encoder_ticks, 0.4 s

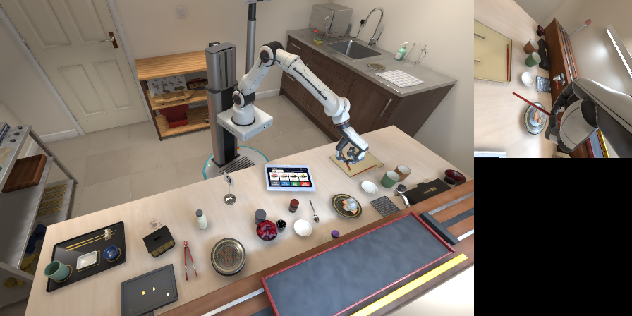R joints -3 24 88 -7 32 -44, 780 28 223, 15 -32 -93, 87 50 -4, 0, tips 24 56 154, 26 77 156, 10 64 88, -15 61 80, -31 59 72. Torso joints 423. Base. Camera 964 -835 985, -53 45 -72, 65 76 0
2017,2325,3048,1969,2417,1551,0,24,56,154,26,77,156,10,64,88,-15,61,80,-31,59,72,423,0,0,2048

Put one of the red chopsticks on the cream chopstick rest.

2120,2322,3043,2152,2441,1204,0,25,60,151,27,73,154,10,64,88,-15,60,80,-30,59,72,423,0,0,2048
